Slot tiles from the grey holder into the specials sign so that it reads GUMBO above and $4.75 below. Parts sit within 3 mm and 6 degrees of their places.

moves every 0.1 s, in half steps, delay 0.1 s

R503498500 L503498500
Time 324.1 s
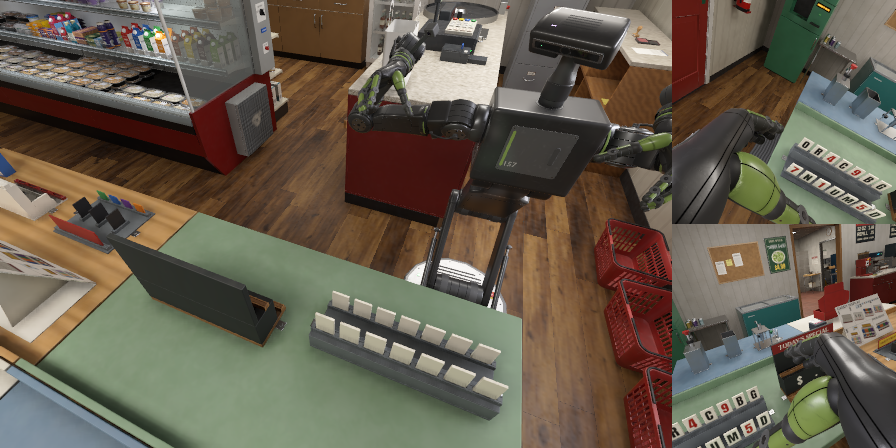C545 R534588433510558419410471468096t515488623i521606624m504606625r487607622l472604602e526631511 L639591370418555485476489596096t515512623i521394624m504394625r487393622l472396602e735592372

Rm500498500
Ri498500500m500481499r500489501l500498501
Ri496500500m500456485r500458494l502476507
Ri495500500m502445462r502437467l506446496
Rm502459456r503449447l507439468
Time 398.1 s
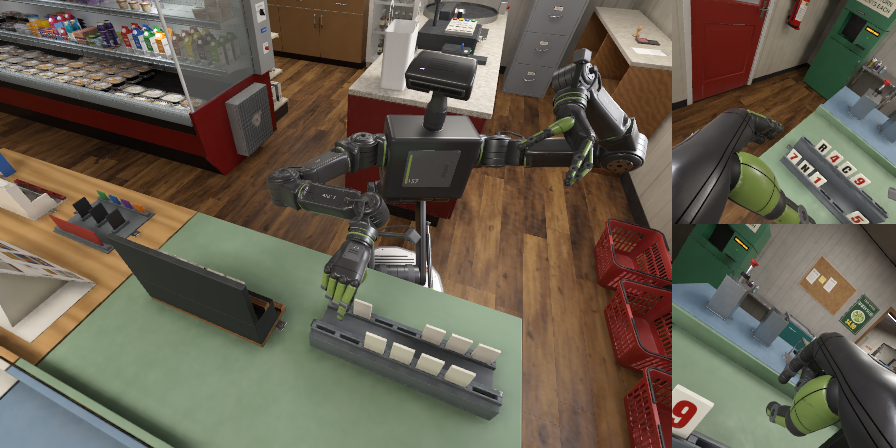C545 R514647330479584450469446422012t515528625i515567625m506543574r490540566l479539559e473639417 L615598393427555459445489583096t515512623i521394624m504394625r487393622l472396602e694617434

R596506464
R596508464496500500500
R596510467496502500500e586500454
R594512468e587494462
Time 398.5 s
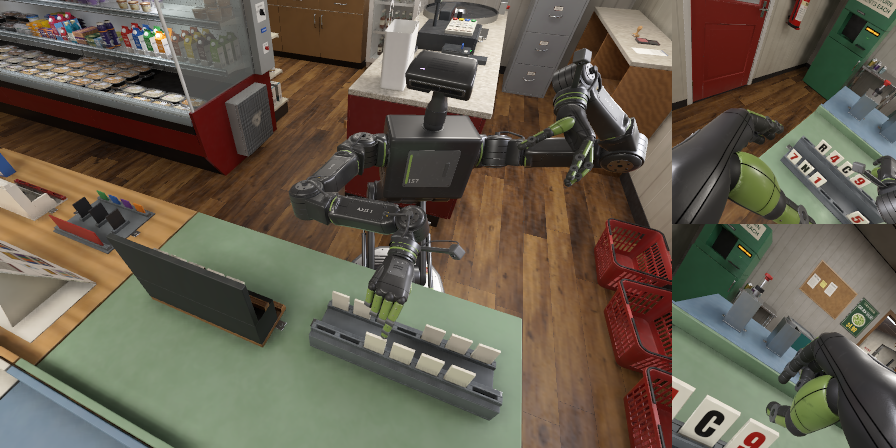C545 R536649322478583448469444424012t515528625i515567625m506543574r490540566l479539559e491639406 L615598393427555459445489583096t515512623i521394624m504394625r487393622l472396602e694617435

R588514469
R566520476
R542516484
R517512493
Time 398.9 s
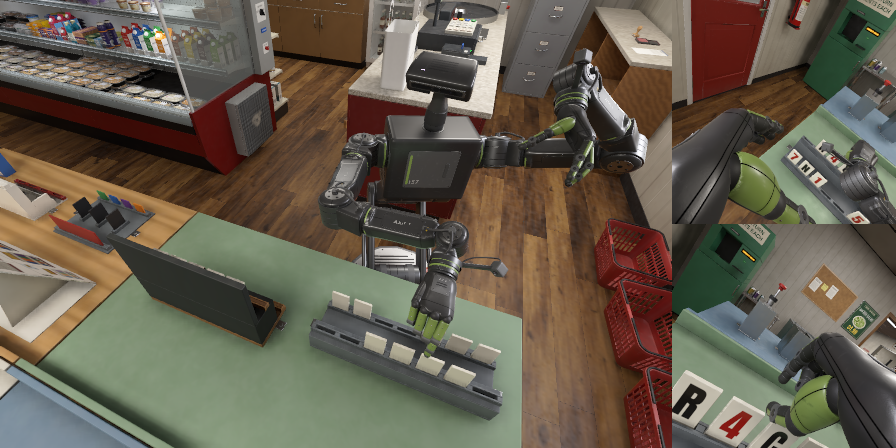C545 R553653316478582448468443424012t515528625i515567625m506543574r490540566l479539559e506640401 L616598393427555459445489583096t515512623i521394624m504394625r487393622l472396602e694617434

hold
hold
hold
hold
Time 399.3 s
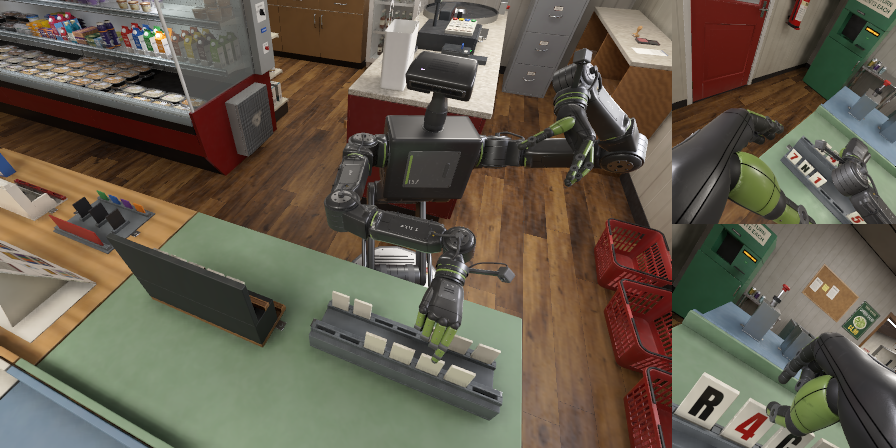C545 R554654315478582447469443424012t515528625i515567625m506543574r490540566l479539559e507641400 L615598393427555459445489583096t515512623i521394624m504394625r487393622l472396602e694617434

hold
R495498503
hold
hold
hold
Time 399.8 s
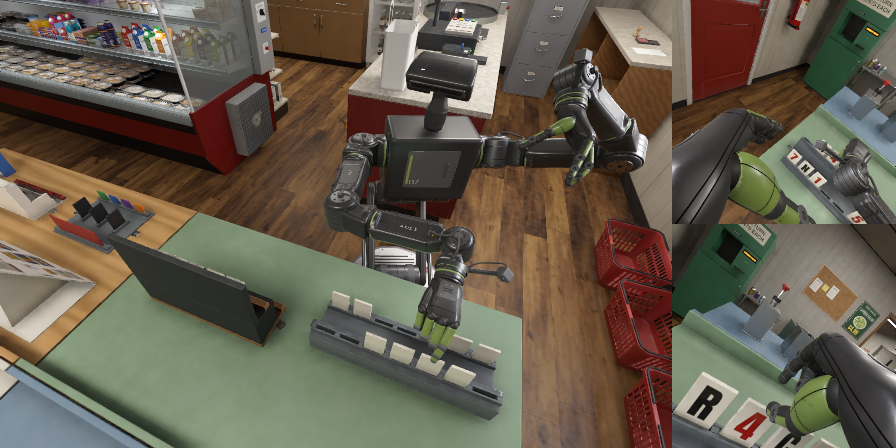C545 R554654315478582447469443424012t515528625i515567625m506543574r490540566l479539559e506641401 L615598393427555459445489583096t515512623i521394624m504394625r487393622l472396602e694617434

R497508504
R499520503
R499532503498498501500
R499538503t500503500i500497500
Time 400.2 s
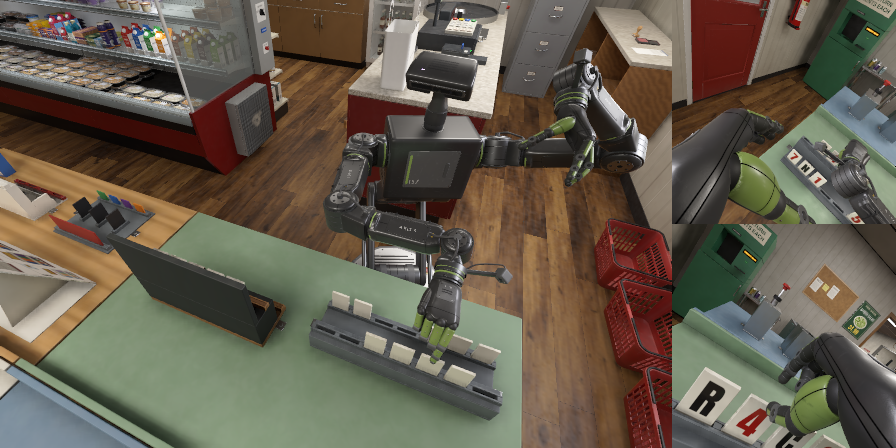C545 R554657315478582447469443424012t515528625i515567625m506543574r490540566l479539559e506643401 L615598393427555459445489583096t515512623i521394624m504394625r487393622l472396602e694617434

R496534502t500505499
R499526503t500502500i500497500
R499512503t500504499i500497499
R499502503t500499500i500501500
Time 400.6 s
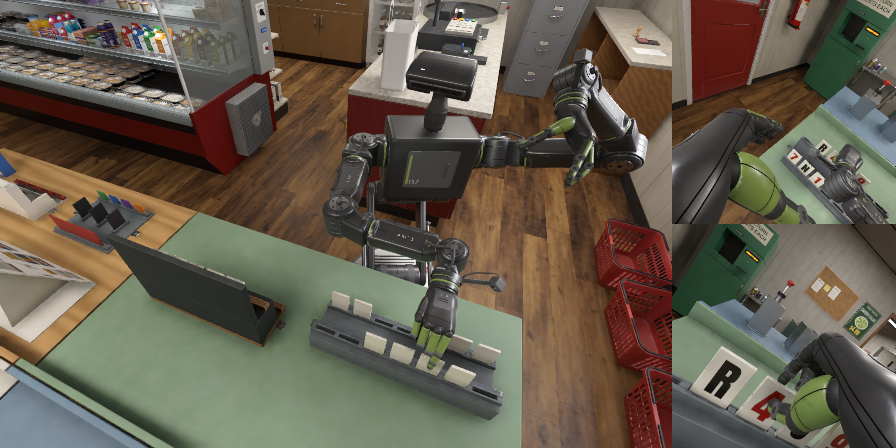C545 R554664315478582447469442424008t515531624i515564625m506543574r490540566l479539559e505647401 L615598393427555459445489583096t515512623i521394624m504394625r487393622l472396602e694617434

Ri500500501
Rt500503501i500498501
Rt500504500i500495500
Rt500505500i501493500
Rt500506500i501494500
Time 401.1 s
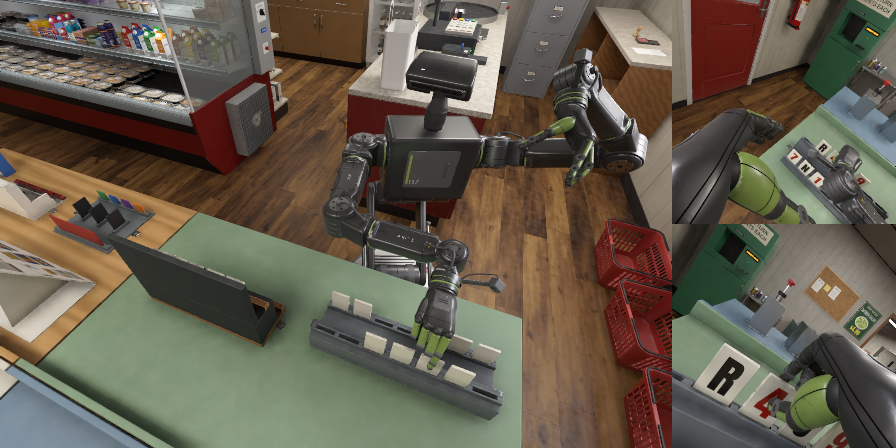C545 R554664315478582447469442424003t515534625i515560626m506543574r490540566l479539559e505647401 L615598393427555459445489583096t515512623i521394624m504394625r487393622l472396602e694617434

Ri501494500
Rt500502499i500496499
Rt501506497i501492497m500500498r500500499l500500499
Rt501511495i502488495m500500497r500500497l500500497
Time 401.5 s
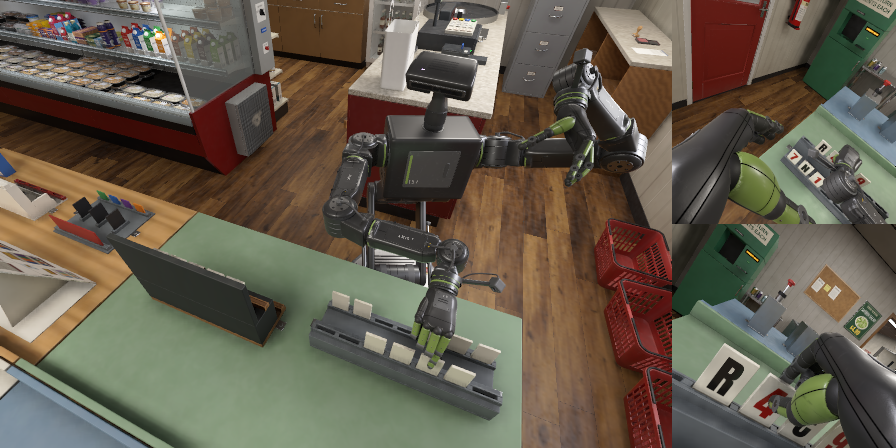C545 R554664315478582447469442424000t515535625i516557626m506543574r490540566l479539559e505647401 L615598393427555459445489583096t515512623i521394624m504394625r487393622l472396602e694617434

R498486501t501513496m500500497
R498462501i501492497m500500497r500500497e500478500
R496432502t501511496m500500497r500500497l501501498e503458501
R496408502t501512496m500500497l501501498
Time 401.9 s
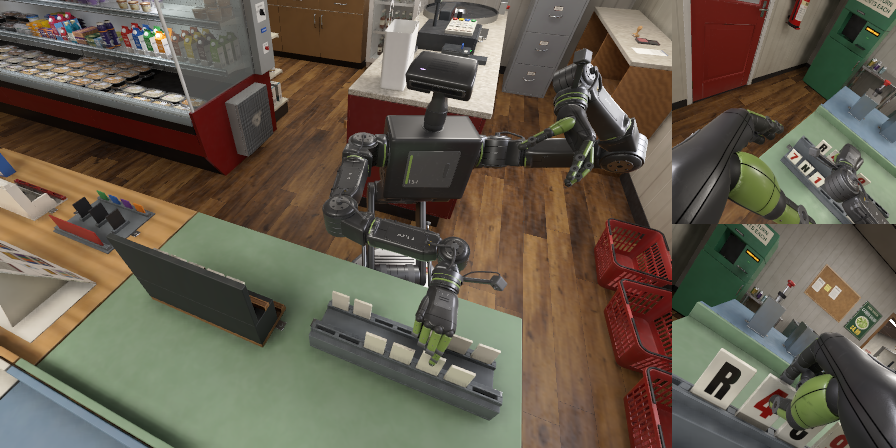C545 R554659315478582447469442424000t515537624i516554625m506543570r490540562l479539556e506642401 L615597393427555459445489583096t515512623i521394624m504394625r487393622l472396602e694617434

R494412506i501491497m500500497r500500497l501501498
R485420510m500500497l500500498
R464448522t502510497m500500497r500501497l500500498
R434466538501500497500
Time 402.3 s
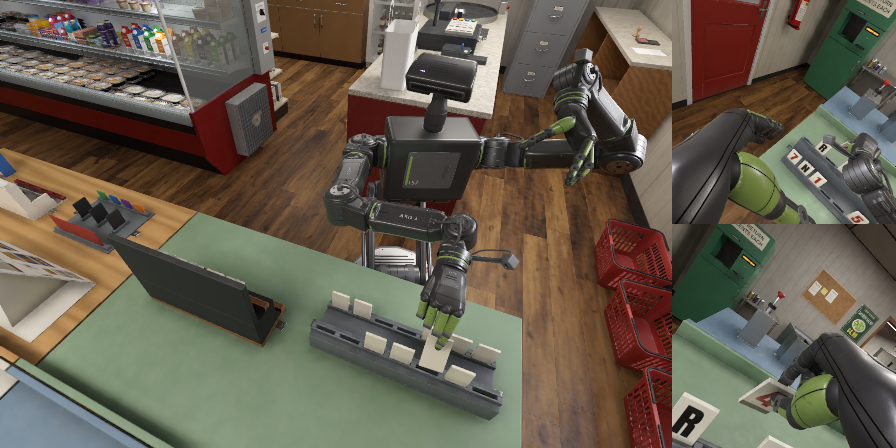C545 R552642317478582447470442424000t515538624i516554625m506544567r490540559l479540554e503635402 L616598393427555459445489583096t515512623i521394624m504394625r487393622l472396602e694618434

R413482549503502496500m500500497r500501498l500501498e416492529
R408494552
R409502554502502499500
R409508554m500501499r500501499l500501499
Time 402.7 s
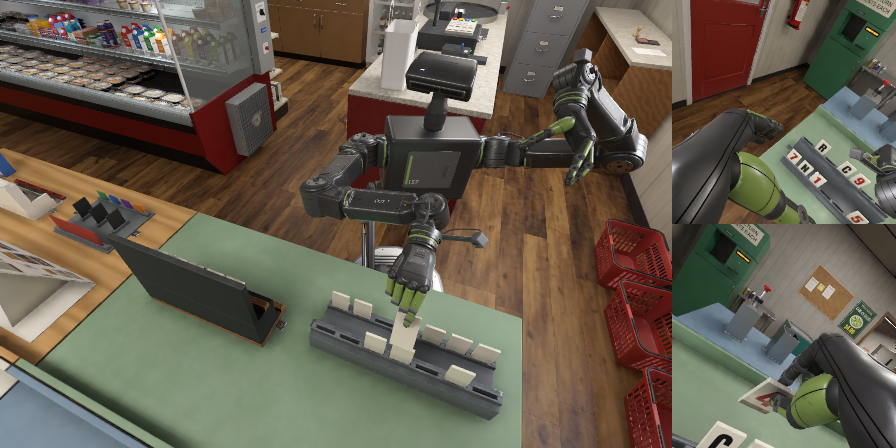C545 R534639327479582448468443424000t515538624i516554625m507544564r490541557l478541551e484635410 L615598393427555459445489583096t515512623i521394624m504394625r487393622l472396602e694618434

R409506554502502499500
R409506554502504499500e425508559
R410504553504504498500e429506563
R410504553e431508571
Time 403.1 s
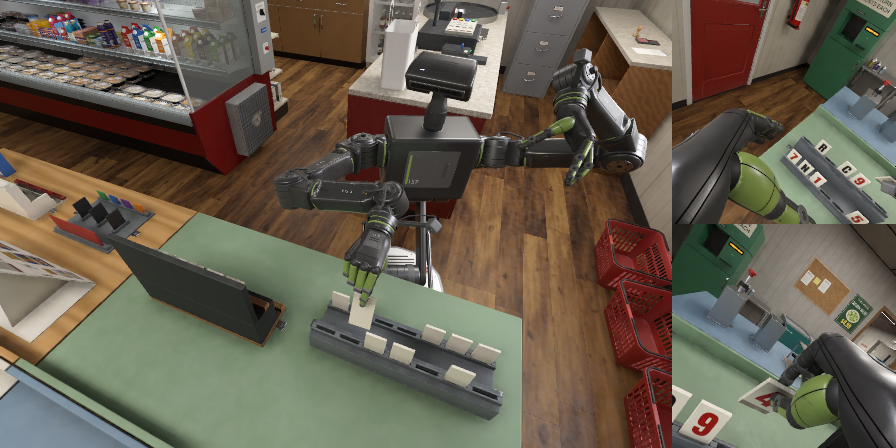C545 R514641338479583449466445424000t515538624i516554625m507545563r490542556l478542551e467638423 L615597393427555459445489583096t515512623i521394624m504394625r487393622l472396602e694617434

R410508553e437510577
R410508553503502501500
R411512555
R413518554502502499500
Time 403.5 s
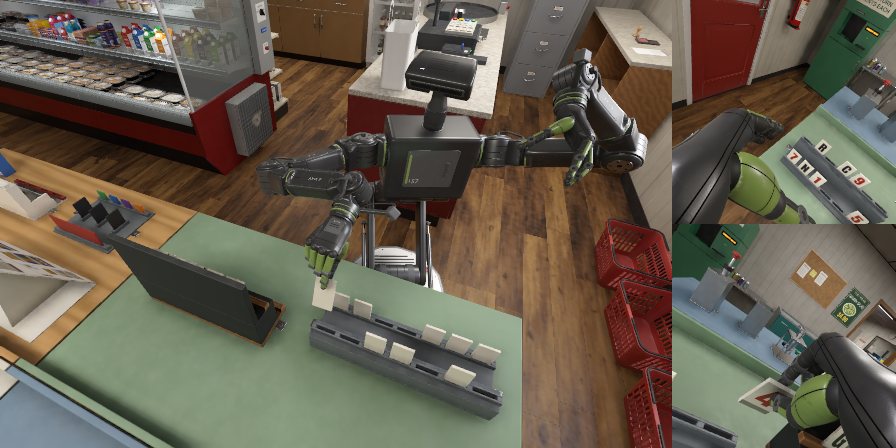C545 R494643349478584450465446423000t515538624i516554625m507545563r490542556l478542551e453641441 L615598393427555459445489583096t515512623i521394624m504394625r487393622l472396602e694617434

R415524553
R417530552501500502500
R418534551
R418536551503500501500
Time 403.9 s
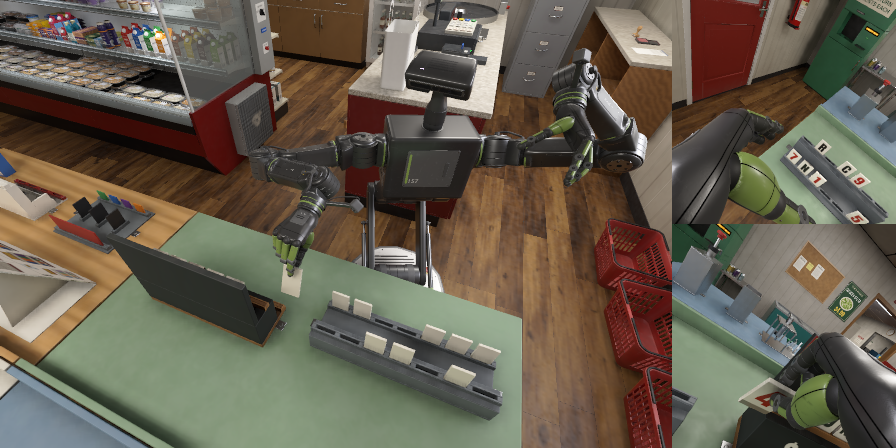C545 R475650360478584451465447423000t515538624i516554625m507545563r490542556l478542551e446643464 L615597393427555459445489583096t515512623i521394624m504394625r487393622l472396602e694617434

R417534545510500497500
R416532538520500491500
R416530529530502488500
R421528522532502487500
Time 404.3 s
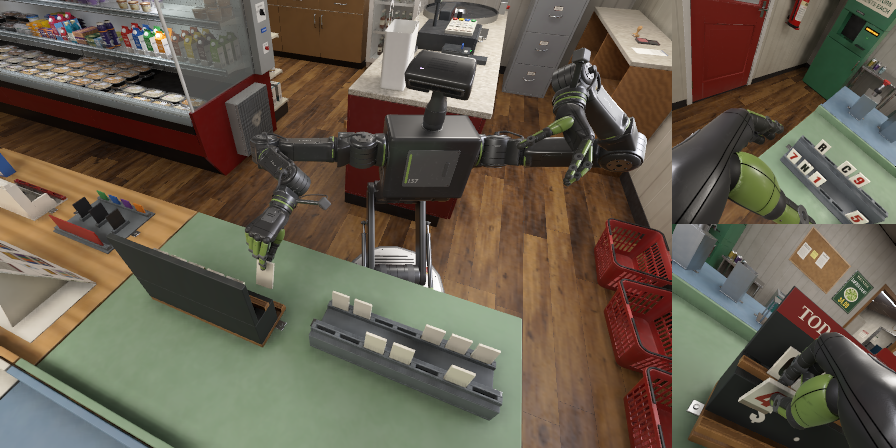C545 R456658369481590461463457418000t515538624i516554625m507545563r490542556l478542551e444643479 L615597394427555459445489583096t515512623i521394624m504394625r487393622l472396602e694617434

R429530516530500488500
R431534510527500490500
R442534502522500490500
R459532492517500493500
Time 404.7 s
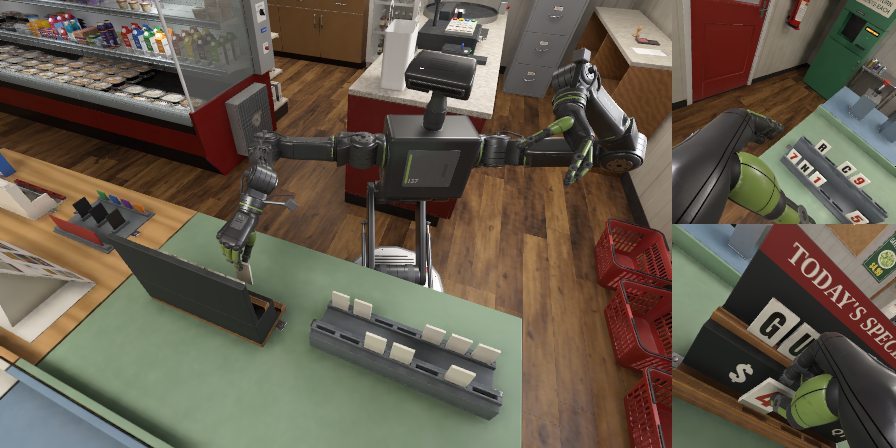C545 R440666373489598482460479411000t515538624i516554625m507545563r490542556l478542551e444643477 L615597393427555459445489583096t515512623i521394624m504394625r487393622l472396602e694617434

R478522489510500497500
R493510495
hold
hold
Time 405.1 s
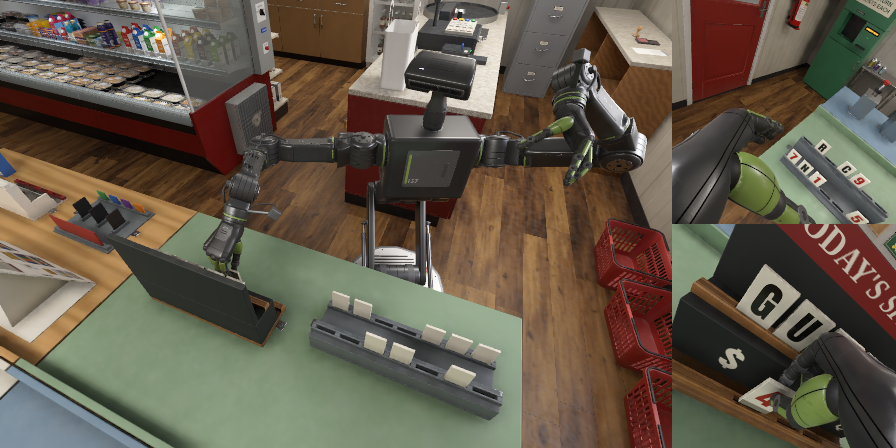C545 R436670371492599488459486410000t515538624i516554625m507545563r490542556l478542551e445643475 L615597393427555459445489583096t515512623i521394624m504394625r487393622l472396602e694617434

hold
Rt503511496i501492497r499501500
R502496499
R504496498
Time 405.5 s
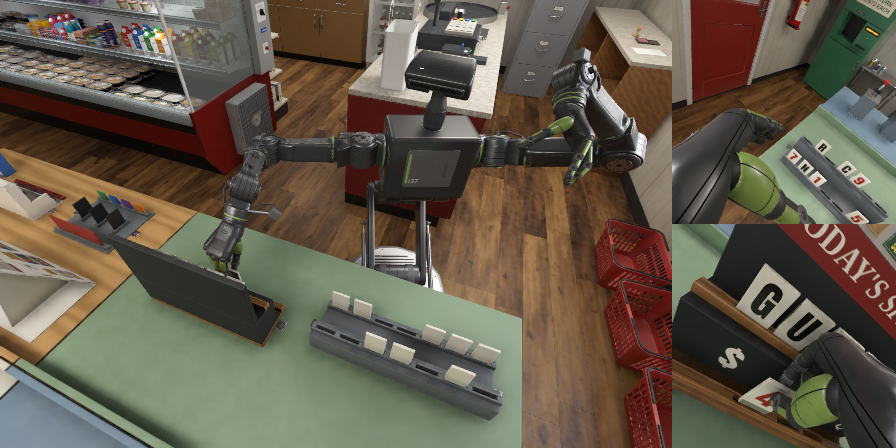C545 R436670371492599488459485410000t516538624i516554625m507545563r490542556l478542551e445643475 L615597393427555459445489583096t515512623i521394624m504394625r487393622l472396602e694617434

R506496499
R504496500
hold
hold
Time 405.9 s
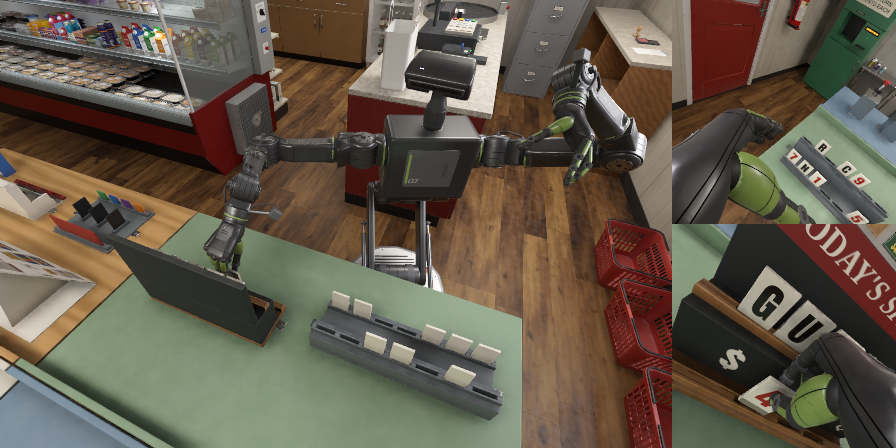C545 R436670371492599488459485410000t516538624i516554625m507545563r490543556l478542551e445643474 L615597393427555459445489583096t515512623i521394624m504394625r487393622l472396602e694617434

hold
R504500500499494503500
R508502498499490503500
R505504497
R502506499
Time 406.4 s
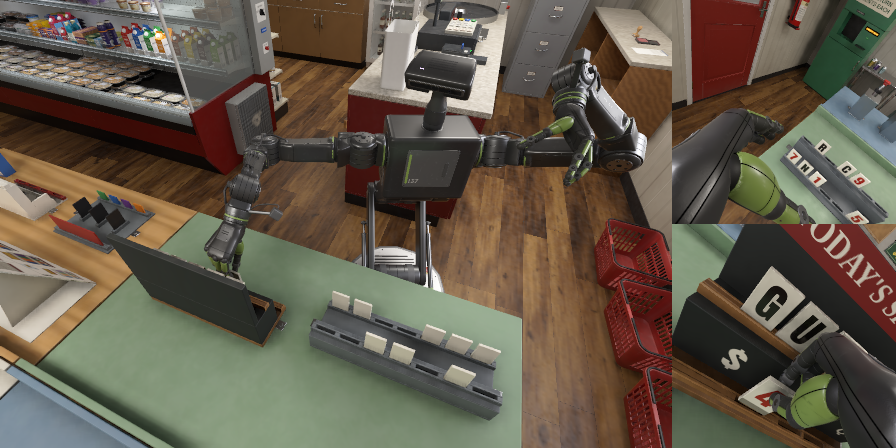C545 R437671371491599487464485408000t516538624i516554625m507545563r490543556l478542551e445643475 L615597393427555459445489583096t515512623i521394624m504394625r487393622l472396602e694617434

R499506498
R497506499
R497508499
R498508501496500502500
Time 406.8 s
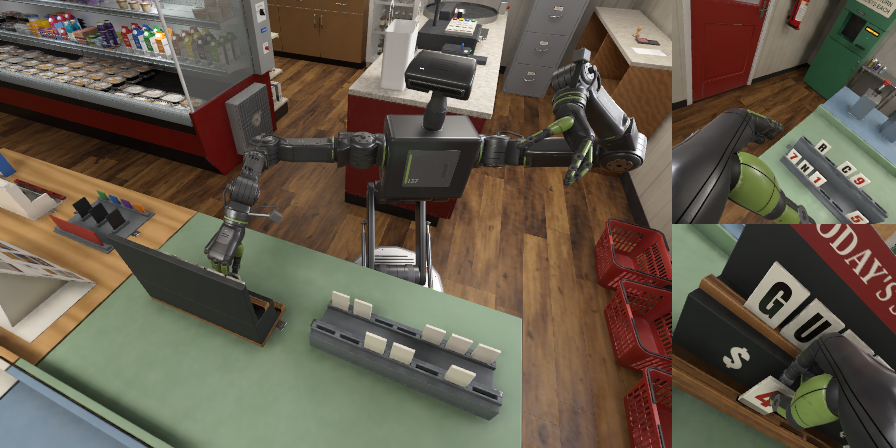C545 R436673370491599487464485408000t516538624i516554625m507545563r490543556l478542551e445644475 L615597393427555459445489583096t515512623i521394624m504394625r487393622l472396602e694617434

R502508504486500508500
R506508506476500511500
R506508506480498509500
R505508504t501510497
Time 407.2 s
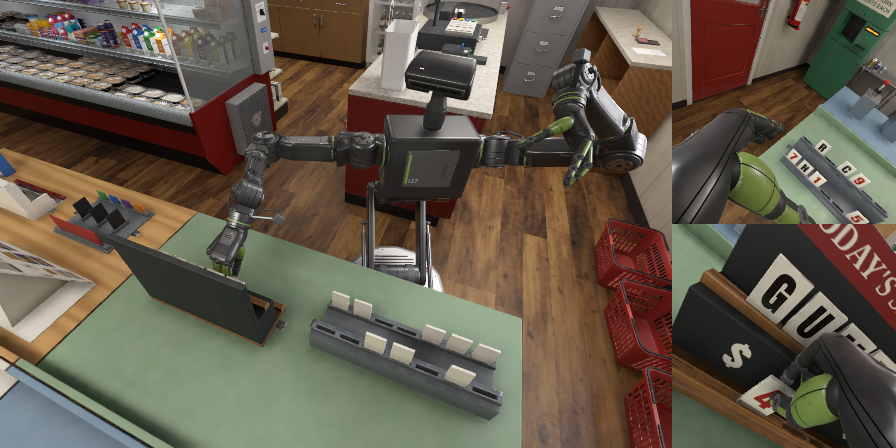C545 R436675371487596476465472411000t516538623i516555625m507545563r490543556l478542551e445643482 L615597393427555459445489583096t515512623i521394624m504394625r487393622l472396602e694617434

R503506501
hold
R502498499500500500500
hold
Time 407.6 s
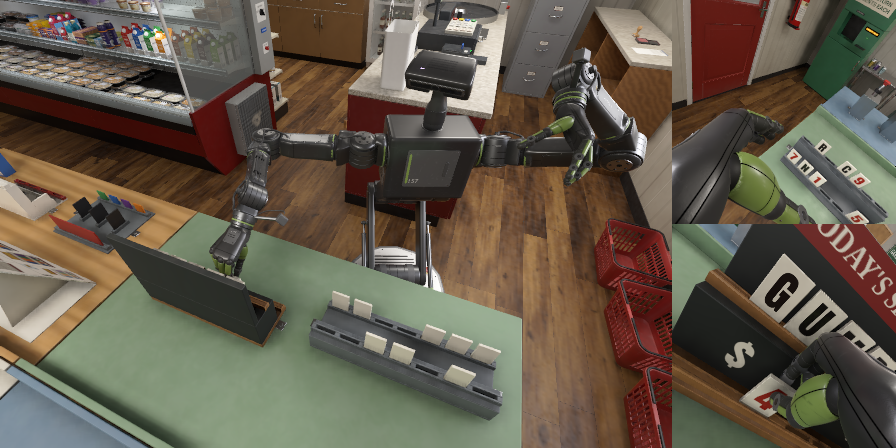C545 R436676371486595473466470411000t516539624i516555625m507545563r490543556l478542551e445643482 L615597393427555459445489583096t515512623i521394624m504394625r487393622l472396602e694617434

R500498500
hold
hold
hold
